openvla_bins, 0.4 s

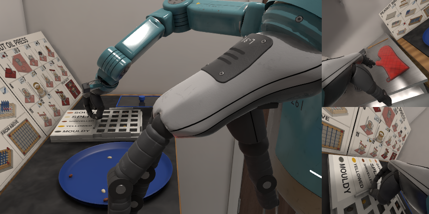R -205 36 893, -4 92 39, -63 -32 70, 0, tips 18 37 106, 19 53 108, 6 44 65. L 32 78 231, 0 94 35, 98 -7 20, 96, tips 15 12 123, 21 -106 124, 4 -106 125. Base. Camera 391, 0 -94 -35

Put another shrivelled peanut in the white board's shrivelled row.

178 126 133 128 128 128 0 128 128 128 128 128 128 128 128 128 128 128 128 128 128 128 255 128 128 128 128 128 128 128 128 128 128 128 128
